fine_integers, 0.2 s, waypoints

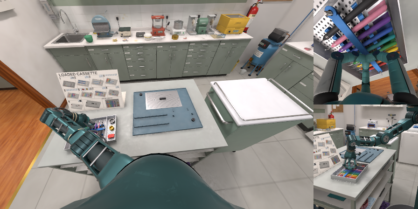R 393 477 44, -3 14 -99, -66 74 12, 0, tips 0 -7 135, 6 3 136, -5 3 136. Base. Camera 105 2 693, 63 2 -78, 3 -100 0
39349,47746,4366,-11025,29125,2179,0,0,-671,13507,604,349,13575,-534,308,13601,0,0,0

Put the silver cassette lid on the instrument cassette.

39395,47798,4294,-11031,29135,2175,1474,0,927,12107,-1554,-927,11339,1739,-976,11196,-6,-2,-1
